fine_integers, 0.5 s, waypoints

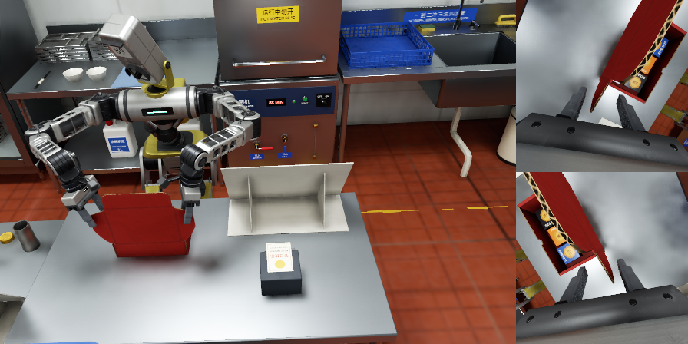R 561 -137 982, 7 25 -97, 96 -28 0, 55. L 569 139 982, 6 -25 -97, -97 -23 0, 55. Base. Camera 1526 370 1867, -79 0 -61, 3 100 -5
56149,-13695,98203,-23788,-17748,-3148,5458,56895,13913,98189,23312,-18349,3030,5549,0,0,0

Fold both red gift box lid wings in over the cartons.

56148,-13692,98302,-23778,-17750,-3145,1520,56902,13902,98146,23252,-18285,3027,2196,1,-4,-4
